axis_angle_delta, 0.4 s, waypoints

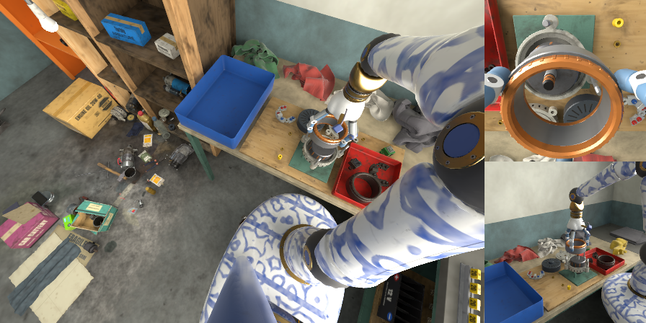R 422 95 209, 0 0 -100, 50 86 0, 104, tips 0 -63 148, 50 28 147, -52 29 147. Base. Camera -7 179 711, 35 19 -92, 48 -88 0

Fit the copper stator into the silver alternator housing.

position: 0.0 -1.8 -0.4; rotation: -0.99 0.10 -0.10 0.4; gripper: 8.9; thumb: 0.0 2.1 -0.1; index: -3.0 -1.5 -0.5; middle: 3.1 -1.7 -0.4
base: 0.0 0.0 0.0
